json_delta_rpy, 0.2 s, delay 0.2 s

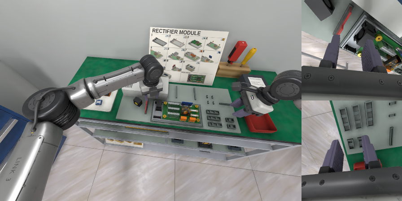R 435 -389 151, 7 27 -96, 97 -24 0, 36. L 567 -37 114, 1 0 -100, 19 -98 0, 42. Camera 230 -6 583, 55 -5 -84, -9 -100 0

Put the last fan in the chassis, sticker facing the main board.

{"left": {"position": {"x": 8.4, "y": 26.6, "z": -5.8}, "rotation": {"roll": -0.1, "pitch": 0.1, "yaw": 14.6}}}
